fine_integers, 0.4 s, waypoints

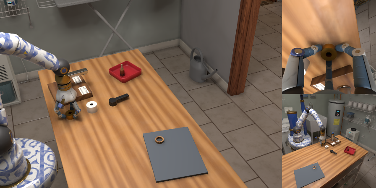R 301 294 857, -1 -1 -100, -70 72 0, 43, tips 0 -30 146, 25 14 145, -25 14 145. Base. Camera 401 -929 1847, 15 78 -60, 98 -21 -3
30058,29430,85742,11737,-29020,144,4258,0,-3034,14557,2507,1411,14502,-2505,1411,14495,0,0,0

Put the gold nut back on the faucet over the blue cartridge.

30101,29406,85719,11739,-29025,139,3071,0,-2278,14396,1587,929,14312,-1590,924,14295,2,-1,0
